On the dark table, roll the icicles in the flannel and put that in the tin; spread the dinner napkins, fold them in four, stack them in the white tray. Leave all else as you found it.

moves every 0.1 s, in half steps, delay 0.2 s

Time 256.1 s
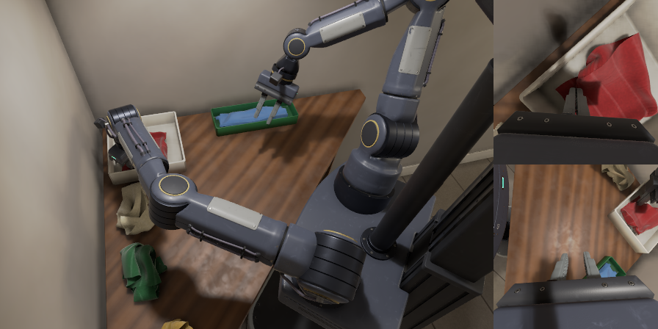C552 R517678434468590472409478536030e605588449 L416718419484598513549497587002e468653345

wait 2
L501490497
L503476498
L507462501
L509454500
L506458499
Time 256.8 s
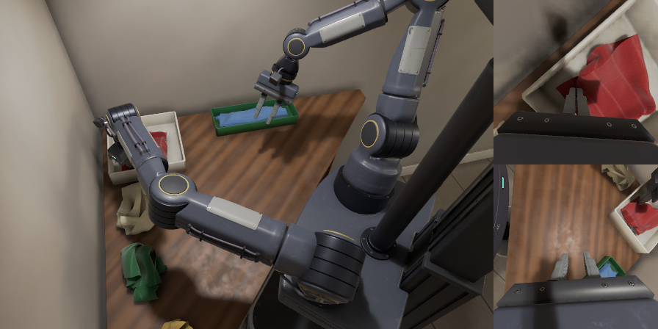C552 R517678434468591472409478536030e605588449 L416716419484598513549497587002e468651345

L504468500
L504482500
hold
hold
hold
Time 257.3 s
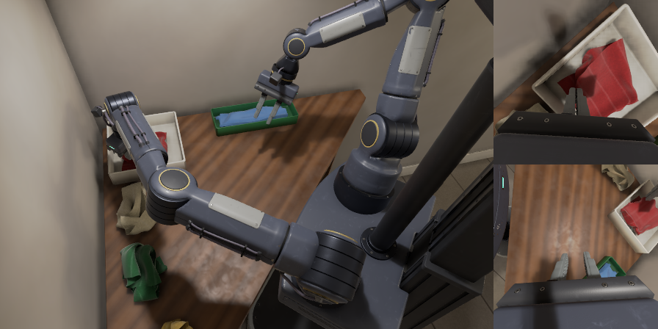C552 R517678434468591472409478536030e605588449 L418707419484598513549497587002e468646344

hold
L505482497502504503500
L510464497501508506500
L513440495503514510500e496470472
L518426495504518511500e497462463
L522414494504522516500e500454459
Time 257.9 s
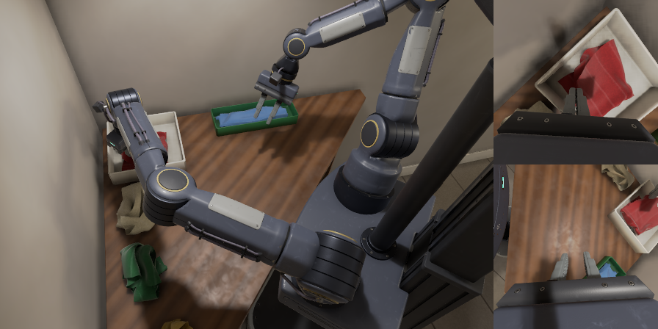C552 R517678434468591472409478536030e605588449 L419702419481597514553498585002e468643342

L525408495504524516500
L527414491506524515500
L528420489508524514500
L527426487510526513500
L530428488509528511500e506474450
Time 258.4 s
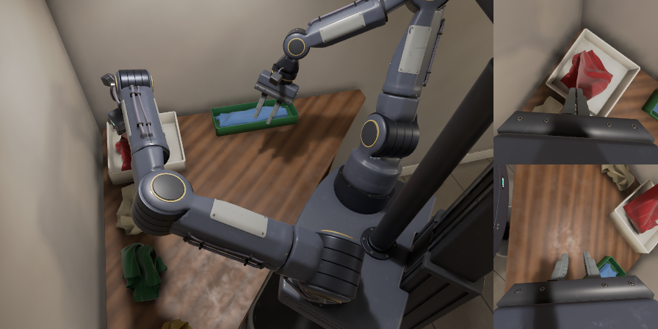C552 R517678434468591472409478536030e605588450 L425679417471592525570503571002e469630330

L531430485509530511500
L530430483511530512500
L531430482511530512500
L532430484510528513500e509484456
L531432485509528511500
